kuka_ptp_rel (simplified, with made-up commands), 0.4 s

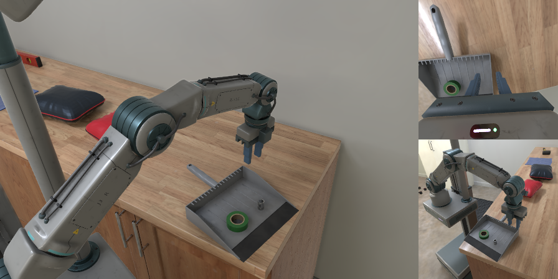R joints -90 50 4 56 2 75 89, 25 661 113, -7 0 -100, -5 100 0, 35. Torso joints 536. Camera 583 42 765, -63 52 -58, 66 75 -4

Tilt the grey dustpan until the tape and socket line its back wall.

PTP_REL {A1 0.34, A2 1.70, A3 0.12, A4 -0.43, A5 0.18, A6 -1.22, A7 -0.58}
